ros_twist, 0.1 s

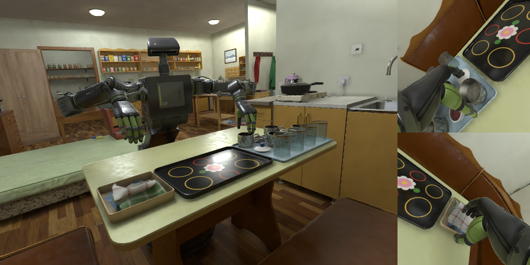R 530 -324 155, 14 0 -99, 99 8 14, 60, tips 15 10 125, 21 84 125, 4 85 126, -12 84 122, -28 87 109. L 497 202 93, -1 0 -100, -99 16 1, 96, tips 15 9 124, 24 -102 125, 6 -102 126, -10 -40 66, -21 -39 60. Base. Camera 1258 -467 328, -85 46 -23, 49 87 -7

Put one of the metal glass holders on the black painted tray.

right_twist: {linear: {x: 0.000, y: 0.000, z: 0.000}, angular: {x: 0.00, y: 0.00, z: 0.00}}
right_gripper: {position: 0.060}
right_thumb: {thumb_x: 0.000, thumb_y: 0.000, thumb_z: 0.000}
right_index: {index_x: 0.000, index_y: 0.000, index_z: 0.000}
right_middle: {middle_x: 0.000, middle_y: 0.000, middle_z: 0.000}
right_ring: {ring_x: 0.000, ring_y: 0.000, ring_z: 0.000}
right_little: {little_x: 0.000, little_y: 0.000, little_z: 0.000}
left_twist: {linear: {x: -0.005, y: 0.002, z: -0.022}, angular: {x: 0.00, y: 0.00, z: 0.00}}
left_gripper: {position: 0.096}
left_thumb: {thumb_x: 0.000, thumb_y: 0.000, thumb_z: 0.000}
left_index: {index_x: 0.000, index_y: 0.000, index_z: 0.000}
left_middle: {middle_x: 0.000, middle_y: 0.000, middle_z: 0.000}
left_ring: {ring_x: 0.000, ring_y: 0.000, ring_z: 0.000}
left_little: {little_x: 0.000, little_y: 0.000, little_z: 0.000}
cmd_vel: {linear: {x: 0.000, y: 0.000}, angular: {z: 0.00}}
